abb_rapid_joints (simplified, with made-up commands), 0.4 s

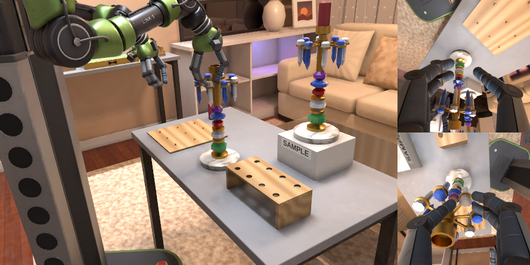R joints -48 -3 107 -16 -66 -153, 391 84 300, 1 4 -100, -92 -39 -3, 26, tips 0 -22 146, 12 21 147, -12 21 146. L joints -22 -54 130 -45 -63 -69, 219 239 269, 31 -14 -94, 42 91 0, 31, tips 0 25 145, 12 -24 147, -12 -24 147. Torso joints 827. Base. Camera 379 -888 538, -3 92 -39, 100 1 -7
T_ROB_R: MoveAbsJ [-47.8,-2.6,107.5,-16.2,-66.4,-153.2], v10, fine, tool0;
T_ROB_R: g_MoveTo 26.0;
T_ROB_R: Set_thumb [0.0,-21.9,145.5];
T_ROB_R: Set_index [11.5,21.4,146.5];
T_ROB_R: Set_middle [-11.5,21.1,146.3];
T_ROB_L: MoveAbsJ [-21.9,-54.0,130.4,-45.3,-62.8,-68.9], v10, fine, tool0;
T_ROB_L: g_MoveTo 31.3;
T_ROB_L: Set_thumb [0.0,24.7,145.4];
T_ROB_L: Set_index [11.5,-23.7,146.6];
T_ROB_L: Set_middle [-11.5,-23.8,146.7];
Set_torso [827.5];
Set_base [0.0,0.0,0.0];

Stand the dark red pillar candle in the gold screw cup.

T_ROB_R: MoveAbsJ [-47.5,-2.4,111.9,-15.5,-70.7,-154.8], v50, fine, tool0;
T_ROB_R: g_MoveTo 26.6;
T_ROB_R: Set_thumb [0.0,-22.8,145.5];
T_ROB_R: Set_index [11.5,21.1,146.5];
T_ROB_R: Set_middle [-11.5,21.3,146.3];
T_ROB_L: MoveAbsJ [-14.4,-46.4,127.1,-41.0,-64.7,-80.7], v80, fine, tool0;
T_ROB_L: g_MoveTo 47.0;
T_ROB_L: Set_thumb [0.0,32.7,145.4];
T_ROB_L: Set_index [11.5,-31.7,146.7];
T_ROB_L: Set_middle [-11.5,-31.8,146.7];
